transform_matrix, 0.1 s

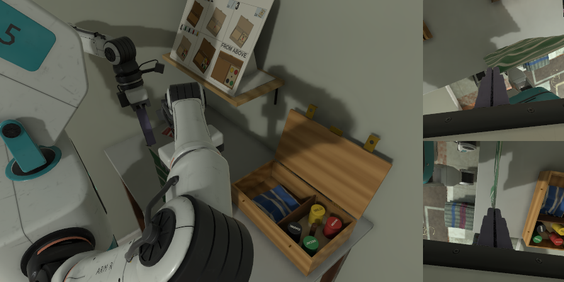R 341 -152 296, 0 0 -100, 100 0 0, 2. L 339 98 301, 0 -24 -97, -16 -96 24, 1. Base. Camera 143 -538 818, 41 65 -64, 82 -58 -5
right matrix: -0.001 1.000 -0.002 0.341 1.000 0.001 0.001 -0.152 0.001 -0.002 -1.000 0.296; gripper: 0.002
left matrix: 0.986 -0.165 0.000 0.339 -0.160 -0.957 -0.243 0.098 0.040 0.239 -0.970 0.301; gripper: 0.001
base: 0.000 0.000 0.000

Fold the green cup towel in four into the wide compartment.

right gripper: 0.000
left matrix: 0.986 -0.164 0.000 0.339 -0.159 -0.957 -0.243 0.098 0.040 0.240 -0.970 0.301; gripper: 0.000
